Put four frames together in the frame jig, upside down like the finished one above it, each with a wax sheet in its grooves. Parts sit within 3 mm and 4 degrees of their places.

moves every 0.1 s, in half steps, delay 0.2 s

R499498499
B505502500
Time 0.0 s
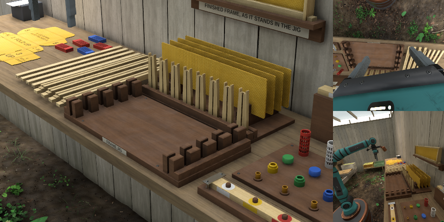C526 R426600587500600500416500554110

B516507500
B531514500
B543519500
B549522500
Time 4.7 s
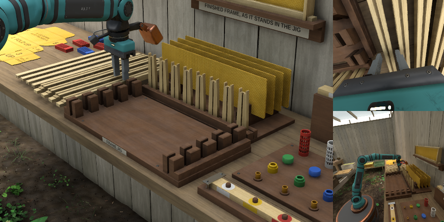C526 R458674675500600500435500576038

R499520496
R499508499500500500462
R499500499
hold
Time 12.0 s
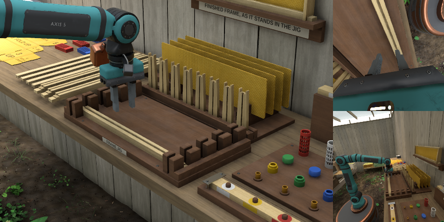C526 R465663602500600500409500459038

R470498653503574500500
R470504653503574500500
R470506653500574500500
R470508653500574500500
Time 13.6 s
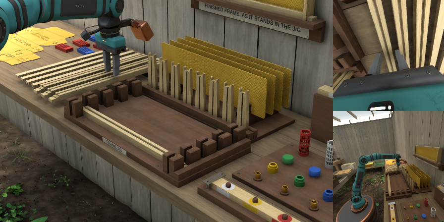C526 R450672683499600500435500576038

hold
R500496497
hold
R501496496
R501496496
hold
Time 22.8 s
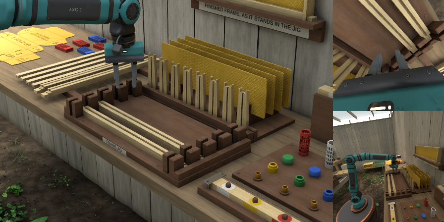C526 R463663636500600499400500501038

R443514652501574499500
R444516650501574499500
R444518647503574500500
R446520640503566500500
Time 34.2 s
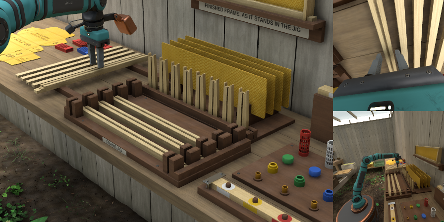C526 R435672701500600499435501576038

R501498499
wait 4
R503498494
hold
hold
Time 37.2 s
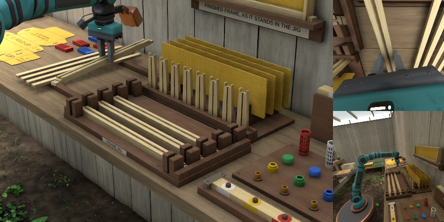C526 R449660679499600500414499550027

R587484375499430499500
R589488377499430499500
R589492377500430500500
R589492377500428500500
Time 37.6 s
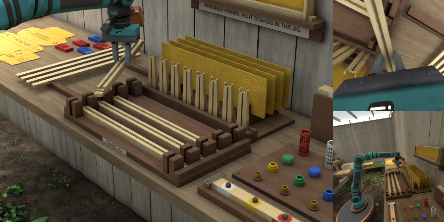C526 R464658658500600500401500511027

R589496377500428500500
R589496377499428499500
R590498375499430499500
R590500378499434499500
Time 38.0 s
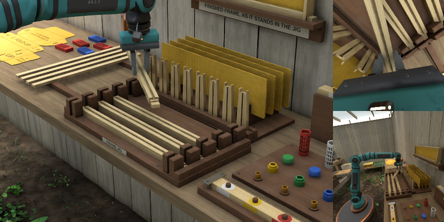C526 R480658637499600500405500469027

R586506382500446500500
R579510392500460500500
R560516416499478499500
R539518443499490499500
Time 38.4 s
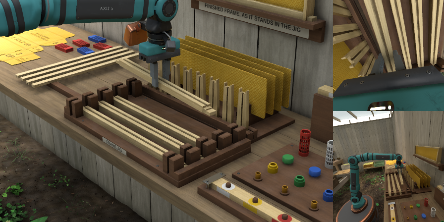C526 R495659618499600501421500439027

R520514472
hold
R500500497
hold
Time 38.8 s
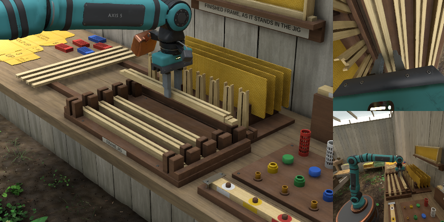C526 R500662610500600500424500435027

hold
hold
hold
R494496503
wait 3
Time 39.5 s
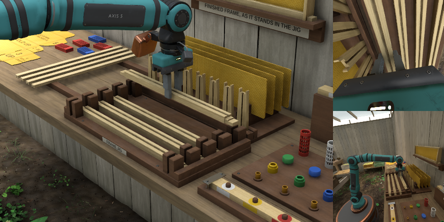C526 R500662611500600500424500435027

hold
R497506497
R497516497499500499500
R499522499
R497522500499500496500
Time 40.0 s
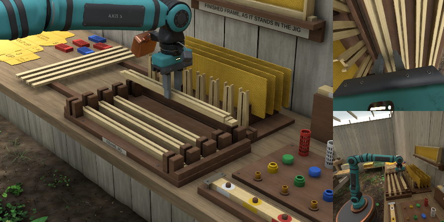C526 R500663610500600500424500435027

R497522500499500496500
R497524500497500497500
R499528499497500497500
R499532499497500497500
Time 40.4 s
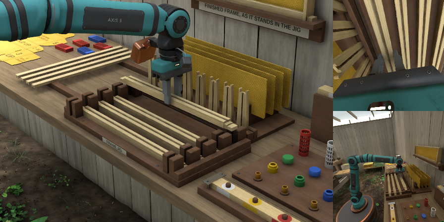C526 R500668610502600499424500435027

R499530499
R497526500
R497520500
R496516501
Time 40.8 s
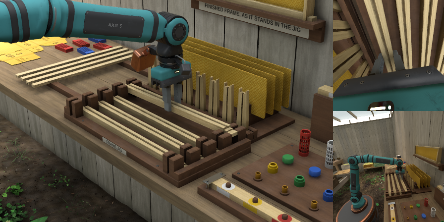C526 R500673610503600498424500435027

R496512501
R496514501
R497516500501500501500
R497518500503500503500
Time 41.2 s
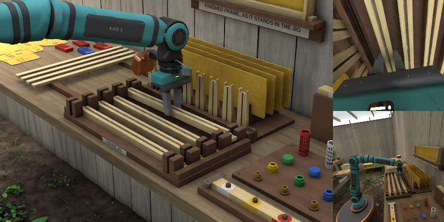C526 R500676611502600498424500435027

R497516500
R497514500503500503500
R497508500
R497504500
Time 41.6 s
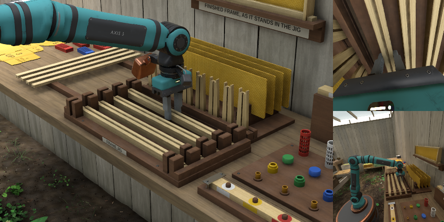C526 R500679611501600499424500435027

hold
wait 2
R497498500501500501511
hold
R497496500
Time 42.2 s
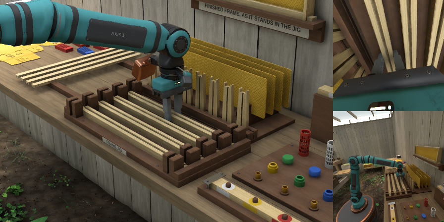C526 R500680611501600499424500435027

R497490500
R497468500
R499444499500500500488
R506408494
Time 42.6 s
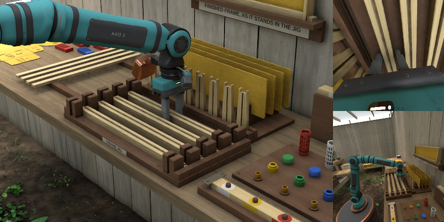C526 R500679611500600500424500435038

R520380489
R542366477
R565370466
R592392453
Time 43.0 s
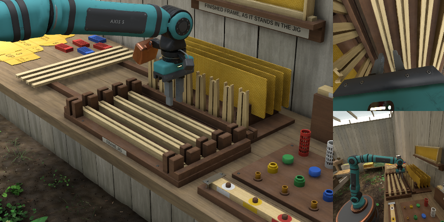C526 R503661609500600500424500435026

R613416443
R630442434
R635464431
R634478430
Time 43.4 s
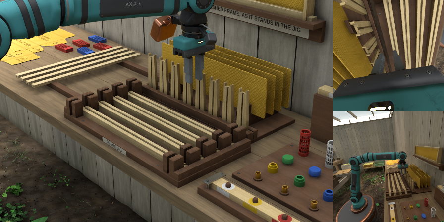C526 R520646601500600500424500435026

R624488434
R597502447
R566514464
R532514481
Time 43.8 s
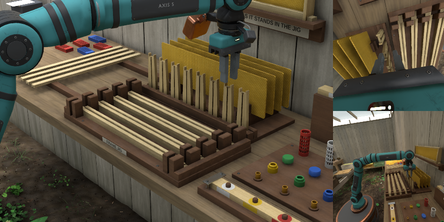C526 R542643590499600500424500435026

hold
hold
hold
R497498500
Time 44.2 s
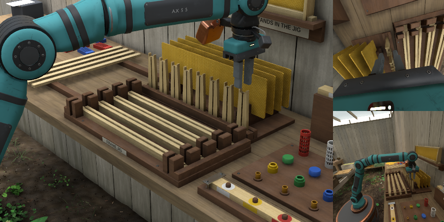C526 R546645588500600500424500435026

hold
R497498500
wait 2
R497522500
R497546500
R497560500
R497554500
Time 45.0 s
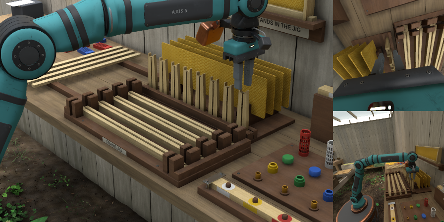C526 R546649588500600500424500435026

R496534499
R496516499500500500474
hold
hold
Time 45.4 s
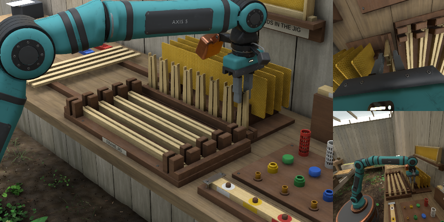C526 R546657588500600500424500435012

hold
R497494500
R497472500
R497446500500502500500
R493408493500506500500
R487388487500514500500
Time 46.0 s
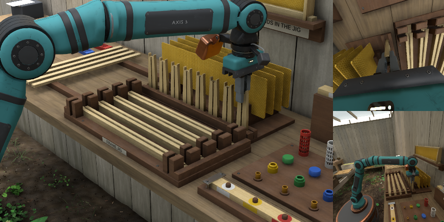C526 R546655588500600500424500435009

R472390472500534500500
R459410459500552500500
R446436444500566500500
R439454434500572500500
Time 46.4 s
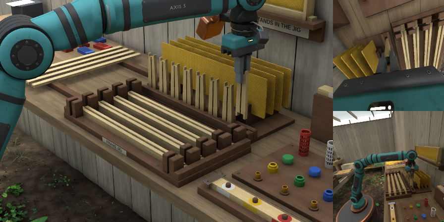C526 R544638585499600500417499445009

R435472430500574500500
R430482428499574499500
R430490428499574499500
R429496427499574499500
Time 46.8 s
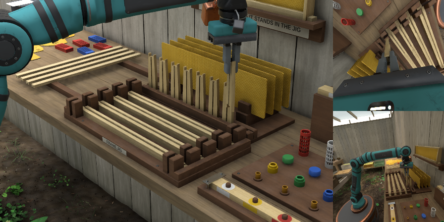C526 R534631575499600500401499483009

R432500427501574499500
R430504428500574500500
R430504428500574500500
R430508428500572500500
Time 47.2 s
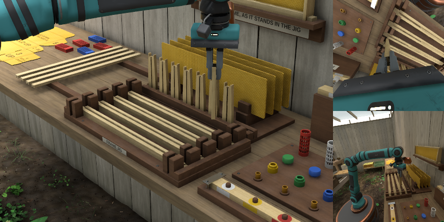C526 R523631562500600500404500527009

R429510427500570500500
R430514425500564500500
R440520438499546499500
R456524454499526499500
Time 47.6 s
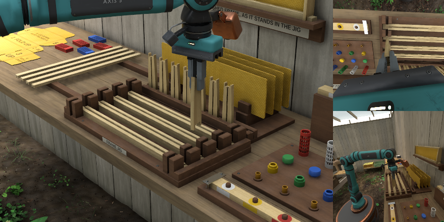C526 R511633550500600501424499564009

R474518475
hold
hold
hold
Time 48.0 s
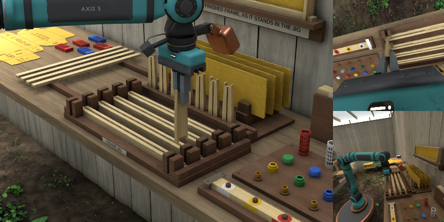C526 R505636543500600500435500576009

hold
R497508500
R500518500500502500500
R500526500
R499528501
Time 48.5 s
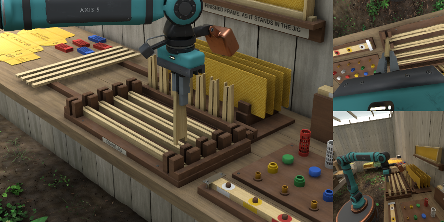C526 R505637543500600500435500576009

R499526501499500499500
R497526500
R499528499497500497500
R499532499497500497500
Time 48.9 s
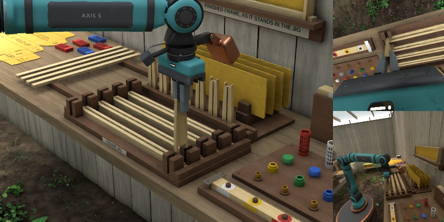C526 R505643543500600500435501576009

R499532499
R499534499
R497532497
R499530499500500500500
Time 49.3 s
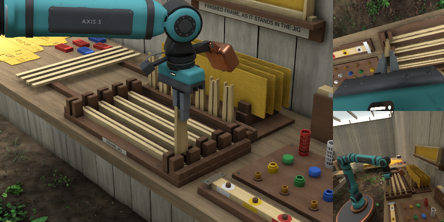C526 R505648543501600498435502576009

R497526497501500501500
R497522500
R497512500503500500500
hold
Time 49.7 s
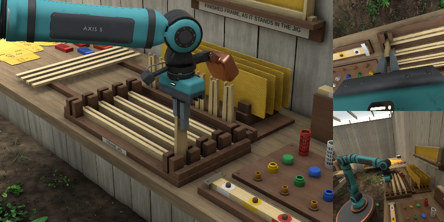C526 R505654543500600499436501576009

hold
hold
hold
R497498500501500501517
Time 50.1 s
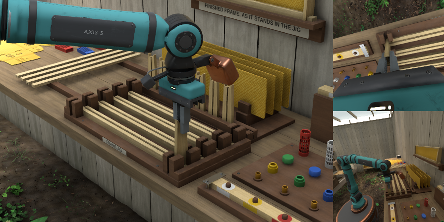C526 R505655543501600500436501576009

R497496500
hold
R497490500
R497470500
R497446500500498500500
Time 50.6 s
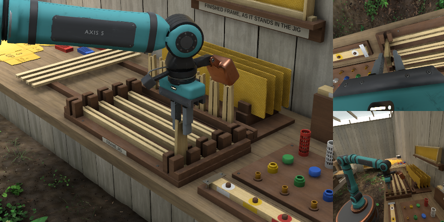C526 R505655543500600500435500576026

R503416508499486499500
R509400520500472500500
R521404538500454500500
R530420555500442500500
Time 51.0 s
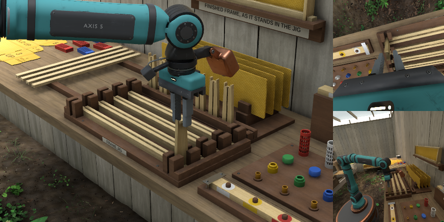C526 R505646543500600500432500574026

R540446571500432500500
R546466582500428500500
R548486587500428500500
R550500589500428500500
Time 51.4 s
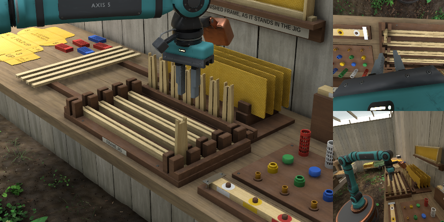C526 R511633553500600500412500547026

R547508589500428500500
R548514587501428501500
R548518587501428501500
R548522587501428501500
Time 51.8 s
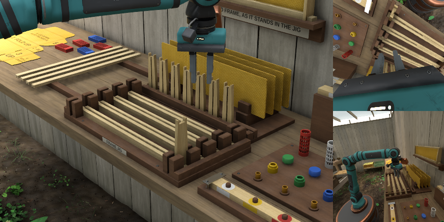C526 R520633568500600499400500506026

R548524587501428499500
R547524586501430499500
R547528586501434499500
R547530583500440500500
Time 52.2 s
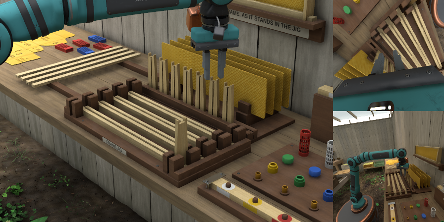C526 R528637583500600500407500464026

R539534569500458500500
R526534548500476500500
R511524525
hold
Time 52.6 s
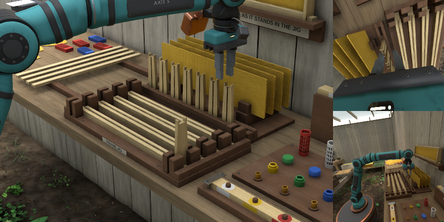C526 R536643596500600500423499436026

hold
hold
hold
R499522499
R499546499
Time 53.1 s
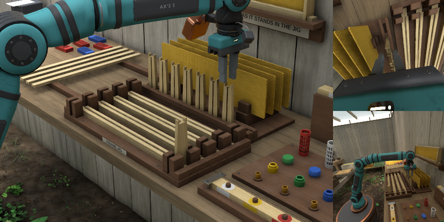C526 R537646598500600500424500435026

R499560499500502500500
R496554499
R496534499
R496516499501500499474
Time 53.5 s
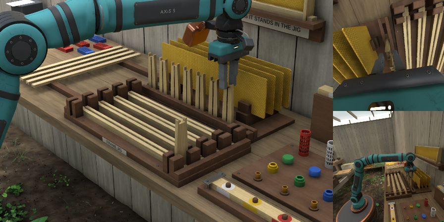C526 R538653598500600500424500435026

R497502500
hold
hold
R497494500
